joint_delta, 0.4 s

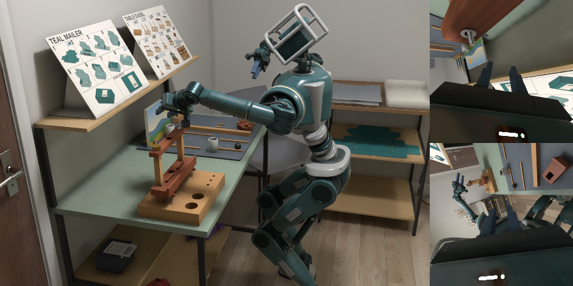R joints 86 82 -56 129 -34 65 49, 300 -156 279, 1 87 -50, 1 -50 -87, 24. L joints 59 114 -45 103 -46 52 -63, 411 494 282, 78 -32 -54, 57 71 41, 36. Torso joints 278. Base. Camera -441 1846 835, 40 -83 -39, -91 -42 -3

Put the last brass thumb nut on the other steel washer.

R500498499499499500500500 L499499501499499500501500 B397487408
